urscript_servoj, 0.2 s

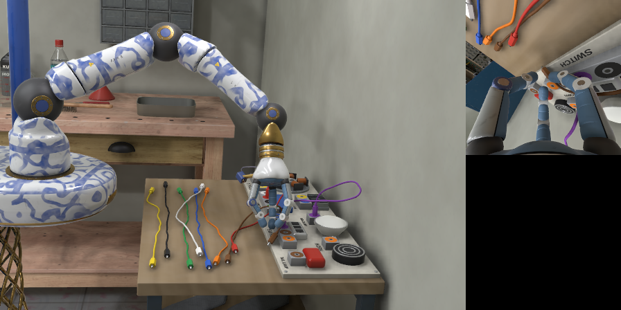R joints -34 60 -41 80 6 48 -22, 630 -29 60, 9 -48 -87, 89 43 -14, 22, tips 0 -19 147, 16 9 147, -16 10 146. Torso joints 530. Base. Camera 665 -1264 562, -10 96 -27, 99 13 6
servoj([-0.5870, 1.0388, -0.7074, 1.3925, 0.1130, 0.8316, -0.3862])
rq_move(216)
set_thumb([0.000, -0.019, 0.147])
set_index([0.016, 0.009, 0.147])
set_middle([-0.016, 0.010, 0.146])
set_torso([0.530])
set_base([0.000, 0.000, 0.0000])

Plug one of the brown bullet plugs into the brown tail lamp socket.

servoj([-0.5828, 1.0455, -0.7037, 1.3830, 0.1134, 0.8299, -0.3872])
set_index([0.016, 0.010, 0.147])
set_middle([-0.016, 0.010, 0.147])
set_base([0.000, 0.000, -0.0004])
